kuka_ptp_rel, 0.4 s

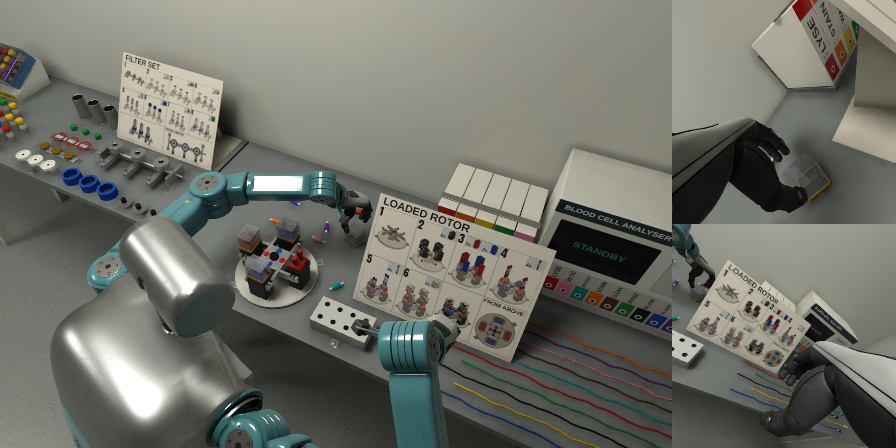R joints 140 77 -68 114 -81 110 -141, 399 -371 312, 0 0 -100, 100 0 0, 51, tips 15 14 124, 21 79 125, 4 80 125. L joints 106 17 -86 67 62 -70 50, 706 80 73, 0 0 -100, -100 8 0, 50, tips 15 -14 124, 21 -80 125, 4 -80 125. Torso joints 184. Base. Camera 2 -539 1092, 48 48 -74, 70 -71 0

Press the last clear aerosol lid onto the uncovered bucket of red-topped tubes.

R: PTP_REL {A1 0.02, A2 0.05, A3 0.02, A4 0.02, A5 0.03, A6 0.01, A7 -0.01}
R: GRIP(50.6)
L: PTP_REL {A1 -2.69, A2 0.22, A3 -0.56, A4 0.43, A5 -2.02, A6 2.19, A7 0.65}
L: GRIP(41.0)
L: SET_thumb({thumb_x -0.1, thumb_y -4.5, thumb_z 0.0})
L: SET_index({index_x 0.0, index_y 5.2, index_z 0.0})
L: SET_middle({middle_x -0.1, middle_y 5.0, middle_z 0.1})
